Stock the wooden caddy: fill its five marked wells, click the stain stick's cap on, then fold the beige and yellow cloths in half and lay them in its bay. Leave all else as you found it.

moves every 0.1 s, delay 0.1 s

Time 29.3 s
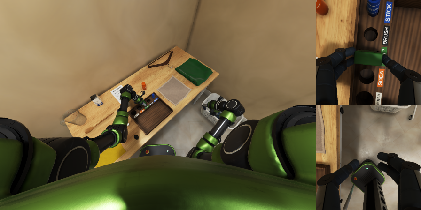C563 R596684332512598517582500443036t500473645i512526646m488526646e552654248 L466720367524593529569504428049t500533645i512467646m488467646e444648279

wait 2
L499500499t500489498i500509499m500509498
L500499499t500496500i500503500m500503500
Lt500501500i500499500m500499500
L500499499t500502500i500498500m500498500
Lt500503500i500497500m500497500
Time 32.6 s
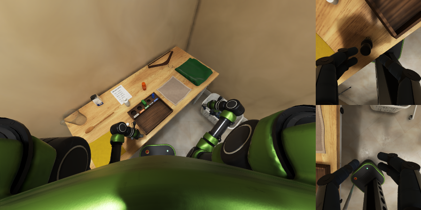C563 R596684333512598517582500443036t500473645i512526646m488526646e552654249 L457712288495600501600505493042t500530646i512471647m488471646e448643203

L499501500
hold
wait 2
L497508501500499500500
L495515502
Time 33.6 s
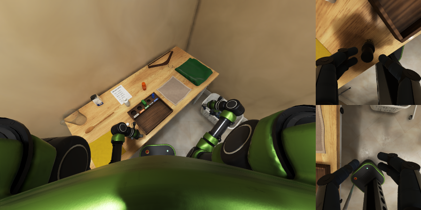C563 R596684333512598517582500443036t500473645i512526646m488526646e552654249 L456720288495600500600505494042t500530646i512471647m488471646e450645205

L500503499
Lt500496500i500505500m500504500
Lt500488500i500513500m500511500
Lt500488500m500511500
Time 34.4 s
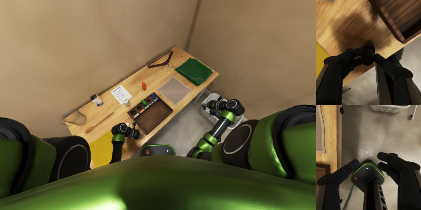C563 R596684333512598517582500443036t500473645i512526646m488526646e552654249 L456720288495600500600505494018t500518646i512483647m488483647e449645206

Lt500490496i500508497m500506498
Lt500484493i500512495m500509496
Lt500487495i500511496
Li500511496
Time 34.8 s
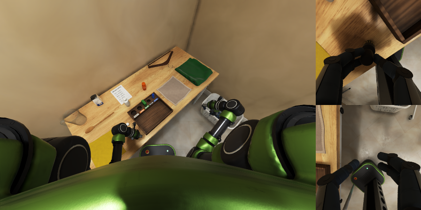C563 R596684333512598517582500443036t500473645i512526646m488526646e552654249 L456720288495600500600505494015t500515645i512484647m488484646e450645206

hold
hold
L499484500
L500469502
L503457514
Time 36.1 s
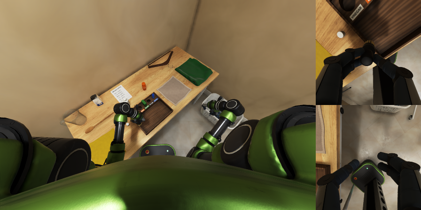C563 R596684332512598517582500443036t500473645i512526646m488526646e552654248 L463696320495600500600505494014t500515645i512484647m488484646e445654239

L518484569
L518486570
L518489571
L519492571
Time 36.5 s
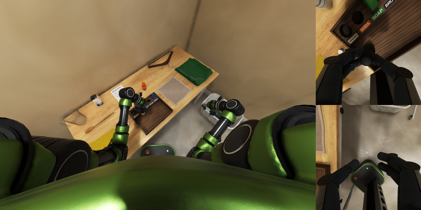C563 R596684332512598517582500443036t500473645i512526646m488526646e552654248 L469692343495600500600505494014t500515645i512484647m488484646e447652263

L519495571
L518502570
L517510565
L513524548
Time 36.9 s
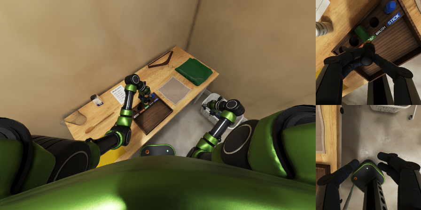C563 R596684332512598517582500443036t500473645i512526646m488526646e552654248 L475692369495600500600505494014t500515645i512484647m488484646e450645285

L508537529
L503544513
L500542503
L499529499
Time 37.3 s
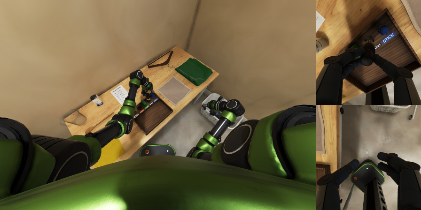C563 R596684332512598517582500443036t500473645i512526646m488526646e552654248 L477703376495600500600505494014t500515645i512484647m488484646e451641292

L499515499
hold
hold
hold
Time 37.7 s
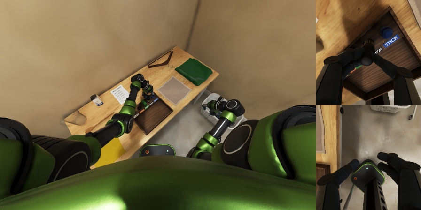C563 R596684332512598517582500443036t500473645i512526646m488526646e552654248 L477708377495600500600505494014t500515645i512484647m488484646e451641292

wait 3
L500499498
Lt500487495
hold
hold
L499499498
L498500498
L497501498
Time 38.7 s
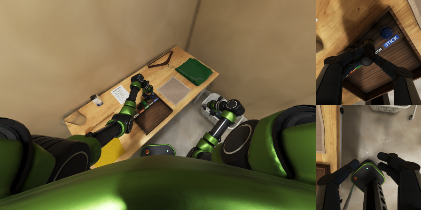C563 R596684332512598517582500443036t500473645i512526646m488526646e552654248 L477708376495600500600505494014t500515645i512484647m488484646e451641292

L497503499
L498505499
L499506499
L500507499
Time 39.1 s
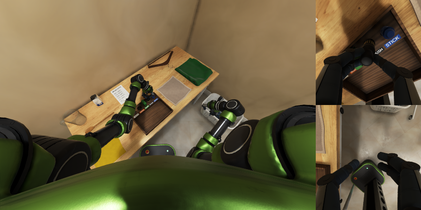C563 R596684332512598517582500443036t500473645i512526646m488526646e552654248 L477710376495600500600505494014t500515645i512484647m488484646e451641292

L500507499
L500507499
L499506499
L499506499
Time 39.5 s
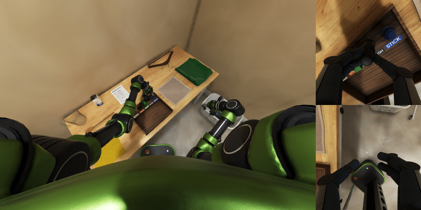C563 R596684332512598517582500443036t500473645i512526646m488526646e552654248 L477712376495600500600505494014t500515645i512484647m488484646e451641292

L499507499
L500507499
L500507499
L500507499
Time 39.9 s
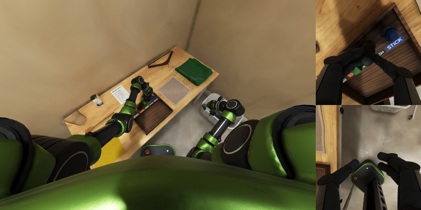C563 R596684332512598517582500443036t500473645i512526646m488526646e552654248 L477715376495600500600505494014t500515645i512484647m488484646e451641293

L500506499
L499506499
L499507499
L499507499
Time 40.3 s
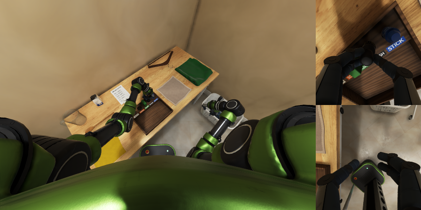C563 R596684332512598517582500443036t500473645i512526646m488526646e552654248 L477717376495600500600505494014t500515645i512484647m488484646e451640294

hold
hold
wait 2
Lt500494498i500507498m500506498
Lt500500499i500501500m500501500
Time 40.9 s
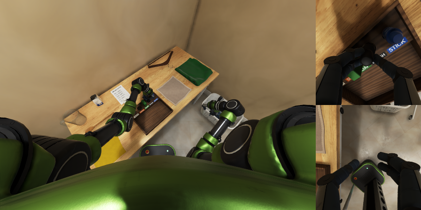C563 R596684332512598517582500443036t500473645i512526646m488526646e552654248 L477719376495600500600505494015t500516645i512484647m488484646e451640294

Lt500501500i500498500m500498500
Lt500502500i500497500m500497500
Lt500503500i500496500m500496500
Lt500508500i500492500m500492500
Lt500508500m500494500
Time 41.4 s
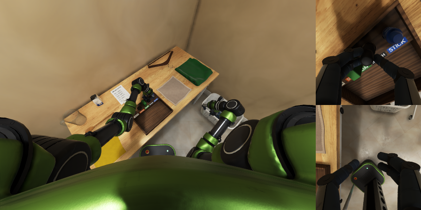C563 R596684332512598517582500443036t500473645i512526646m488526646e552654248 L477719376495600500600505494022t500519645i512481647m488480646e451640294

Li500495500
hold
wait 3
L500498499
hold
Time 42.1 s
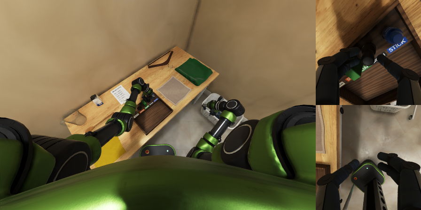C563 R596684332512598517582500443036t500473645i512526646m488526646e552654248 L477718376495600500600505494034t500526645i512475647m488475646e451640294

L500492499
L500480498
L495471498t500509501i500491500m500491501
L488469497499498500500t500516501i500484500m500484501
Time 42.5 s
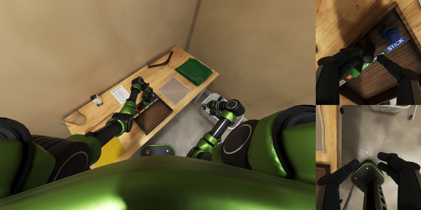C563 R596684332512598517582500443036t500473645i512526646m488526646e552654248 L477714376495600501600505494037t500528645i512473647m488474646e451641292

L474472496499495500500m500485500
L458476494499492500500t500509500
L444480493500489501500
L436483492500488501500
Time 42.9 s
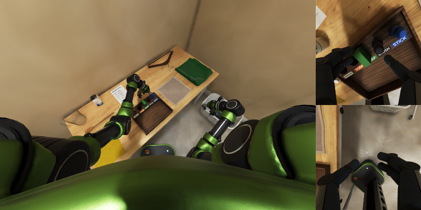C563 R596684332512598517582500443036t500473645i512526646m488526646e552654248 L463705375495600500600505503065t500542646i512459647m488459647e447643288

L433486492500488501500
L432489492500488500500
L433492491500488500500
L433494491500488501500
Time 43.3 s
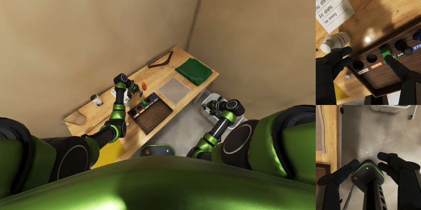C563 R596684332512598517582500443036t500473645i512526646m488526646e552654248 L444702372496600499599504515066t500542646i512459647m488459646e440645284

L438499492500489501500
L447504493500490501500
L461507494500493501500
L478505496
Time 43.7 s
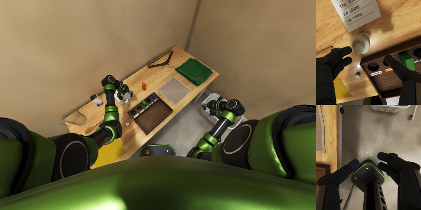C563 R596684332512598517582500443036t500473645i512526646m488526646e553654248 L426702370495600499596505526066t500542646i512459647m488459646e435645283

hold
L498500499500499500500
L500500499
hold
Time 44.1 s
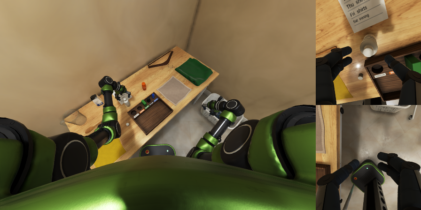C563 R596684332512598517582500443036t500473645i512526646m488526646e552654248 L424703370495600498596505528066t500542646i512459647m488459646e434645283

L500501499
L500509499
L500519499
L500527498
L500530499
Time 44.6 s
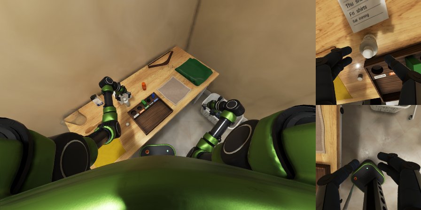C563 R596684332512598517582500443036t500473645i512526646m488526646e552654248 L424707370495600498596505528066t500542646i512459647m488459646e434645283

L500529499
L500526499
L500517499
L500509499
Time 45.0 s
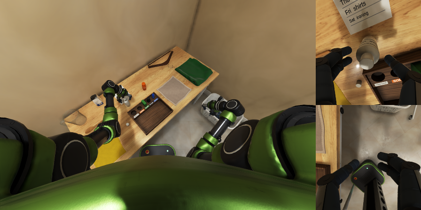C563 R596684332512598517582500443036t500473645i512526646m488526646e552654248 L424716370495600498596505528066t500542646i512459647m488459646e434645284

hold
Lt500496500i500504500m500504500
Lt500488500i500512500m500512500
Lm500512500
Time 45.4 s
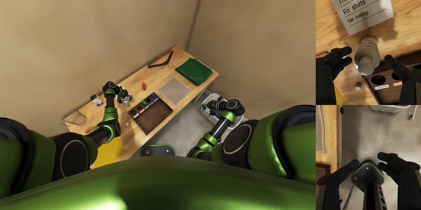C563 R596684332512598517582500443036t500473645i512526646m488526646e552654248 L424718370495600498596505528059t500538646i512462647m488462647e434645284

Lt500488500i500512500m500512500
Lt500497499i500503499m500502500
Lt500493498i500505499m500505499
Lt500488496i500509498m500509498
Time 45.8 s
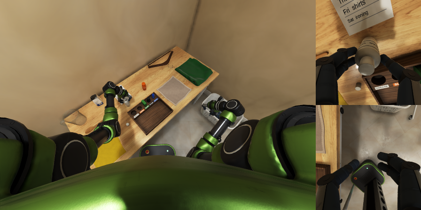C563 R596684332512598517582500443036t500473645i512526646m488526646e553654248 L424718370495600498596505528044t500531645i512470647m488469647e434645284

Lt500485495i500511497m500511497
Lt500486496m500511497
Lt500485496i500513497m500513497
hold
hold
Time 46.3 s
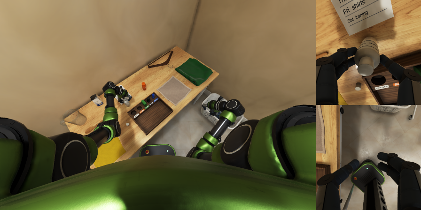C563 R596684332512598517582500443036t500473645i512526646m488526646e553654248 L424718369495600498596505528041t500529645i512471646m488470646e434645284

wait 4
L501486499
L501473498
L505464494
L510462487
L518463475
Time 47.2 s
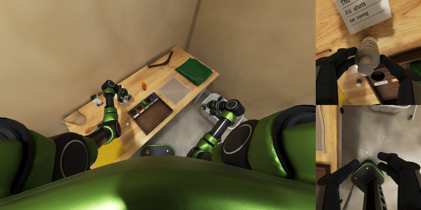C563 R596684332512598517582500443036t500473645i512526646m488526646e553654248 L425709368495600499596505528041t500529645i512471646m488470646e435646281

L526465464
L532470456
L535477452
L535490452
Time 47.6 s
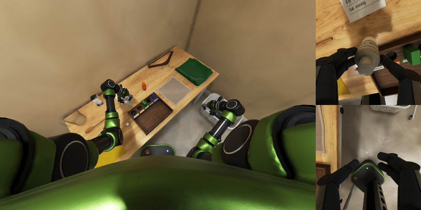C563 R596684332512598517582500443036t500473645i512526646m488526646e552654248 L434699356495600499596505528041t500529645i512471646m488470646e440651268

L532503456
L523517468
L513524481
L506520491
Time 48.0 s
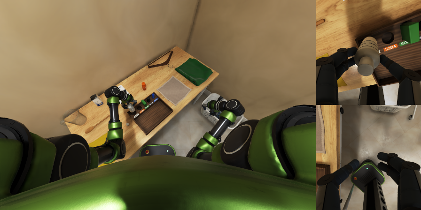C563 R596684332512598517582500443036t500473645i512526646m488526646e552654248 L443702345495600498596505528041t500529645i512471646m488470646e443653256

hold
hold
L500500499
hold
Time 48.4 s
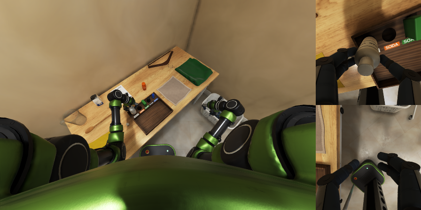C563 R596684332512598517582500443036t500473645i512526646m488526646e553654248 L444705344495600498596505528041t500529645i512471646m488470646e444653255

hold
L499500499
L497501500
L496503500
L497504500
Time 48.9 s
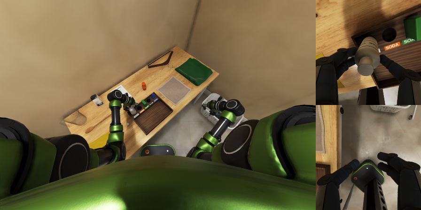C563 R596684332512598517582500443036t500473645i512526646m488526646e552654248 L443706345495600498596505528041t500529645i512471646m488470646e444653255

L498505499t500486497m500513497
L499505499
L500506499
L500506499
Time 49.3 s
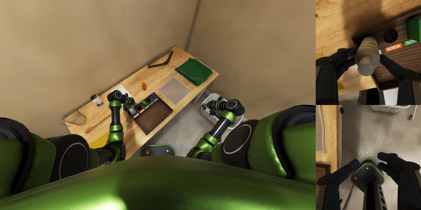C563 R596684332512598517582500443036t500473645i512526646m488526646e552654248 L443708345495600498596505528041t500529645i512471646m488470646e444653256

L500506499
L500506499
L500506499
L500506499
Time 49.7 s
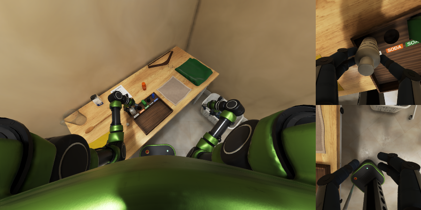C563 R596684332512598517582500443036t500473645i512526646m488526646e552654248 L443711345495600498596505528041t500529645i512471646m488471646e444653256

L500506499
L500506499
L500506499
L500506499
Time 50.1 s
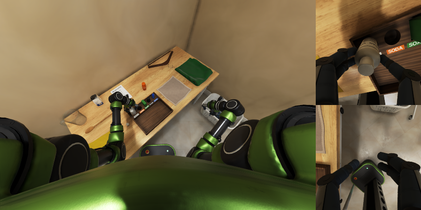C563 R596684332512598517582500443036t500473645i512526646m488526646e552654248 L443713345495600498596505528041t500529645i512471646m488471646e444653256

L500506499
L500506499
L500506499
L500506499
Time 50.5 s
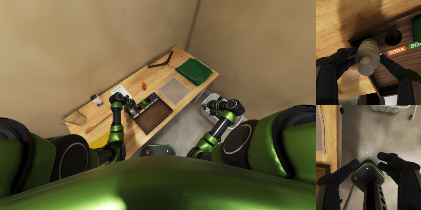C563 R596684332512598517582500443036t500473645i512526646m488526646e552654248 L443715345495600498596505528041t500529645i512471646m488471646e444653256

L500504499
hold
L499501499
hold
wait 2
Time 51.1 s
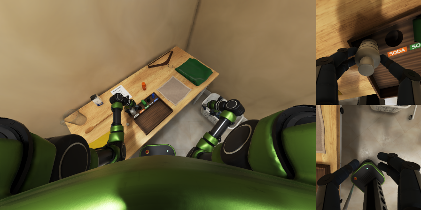C563 R596684332512598517582500443036t500473645i512526646m488526646e552654248 L442716345495600498596505528042t500529645i512471646m488471646e443653256

L500500499t500493499i500506499m500506499
Lt500499500i500501500m500500501
L500499499t500501500i500498500m500498500
Lt500502500i500497500m500497500
Lt500503500i500496500m500496500
Lt500507500i500493500m500493500
L499499499t500507500m500495500
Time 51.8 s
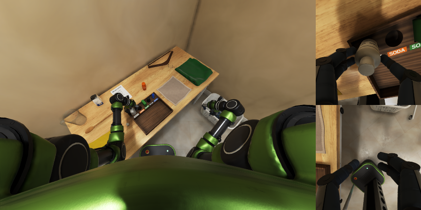C563 R596684332512598517582500443036t500473645i512526646m488526646e552654248 L443716345495600498596505528053t500535645i512465647m488465647e444653256

L499496499t500505500i500496500
L500484499
L501469500500499500500
L504458509500497500500
